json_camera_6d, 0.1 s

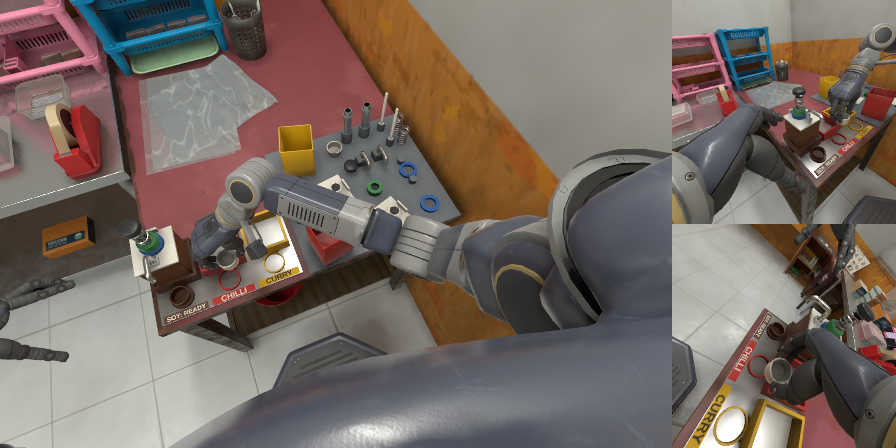R -237 73 703, 1 44 90, -93 32 -15, 37, tips 15 19 124, 24 71 125, 6 71 125, -10 42 56, -22 42 51. L -464 163 556, 55 11 83, 8 98 -18, 96, tips 15 12 123, 21 -106 124, 4 -106 125, -13 -107 122, -28 -104 102. Base. Head -22 64. Camera 764, 0 -44 -90
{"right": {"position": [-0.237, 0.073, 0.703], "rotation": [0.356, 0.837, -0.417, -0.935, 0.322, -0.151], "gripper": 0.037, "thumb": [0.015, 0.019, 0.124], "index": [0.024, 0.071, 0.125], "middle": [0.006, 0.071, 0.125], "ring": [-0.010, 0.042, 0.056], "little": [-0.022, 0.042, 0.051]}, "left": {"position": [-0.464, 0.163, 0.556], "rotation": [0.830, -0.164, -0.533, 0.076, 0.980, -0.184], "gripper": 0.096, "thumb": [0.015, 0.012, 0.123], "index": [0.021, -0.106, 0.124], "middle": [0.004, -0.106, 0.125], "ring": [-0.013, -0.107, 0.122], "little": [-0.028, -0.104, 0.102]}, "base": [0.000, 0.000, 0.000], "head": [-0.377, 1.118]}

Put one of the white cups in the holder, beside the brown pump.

{"right": {"position": [-0.249, 0.098, 0.711], "rotation": [0.380, 0.829, -0.411, -0.925, 0.341, -0.168], "gripper": 0.022, "thumb": [0.016, 0.031, 0.122], "index": [0.024, 0.064, 0.124], "middle": [0.006, 0.066, 0.123], "ring": [-0.010, 0.042, 0.056], "little": [-0.022, 0.042, 0.051]}, "left": {"position": [-0.464, 0.163, 0.556], "rotation": [0.830, -0.164, -0.533, 0.075, 0.980, -0.185], "gripper": 0.096, "thumb": [0.015, 0.012, 0.123], "index": [0.021, -0.106, 0.124], "middle": [0.004, -0.106, 0.125], "ring": [-0.013, -0.107, 0.122], "little": [-0.028, -0.104, 0.102]}, "base": [0.000, 0.000, 0.000], "head": [-0.377, 1.118]}
